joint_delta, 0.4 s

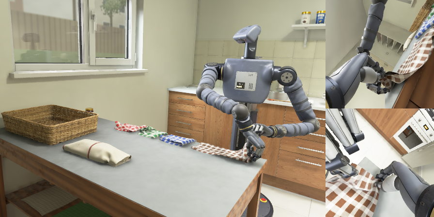R joints 71 -3 -84 47 89 -61 -40, 581 110 23, -2 -17 -98, 8 98 -17, 0, tips 16 39 125, 25 51 126, 6 49 127, -10 40 64, -21 39 57. L joints -8 32 -27 117 0 1 0, 486 89 77, 82 -29 -49, -25 59 -77, 0, tips 14 -40 125, 24 -45 124, 6 -51 127, -10 -43 56, -22 -42 51. Torso joints 681. Base. Camera 1728 169 463, -89 -40 -21, -42 91 4

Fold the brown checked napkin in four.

R514558496581512516543501t505541477i493482491m497478485r500500496l501501496 L501502496511494481494501t506460478i493516491m497523486r500500500l500500500 B500500500
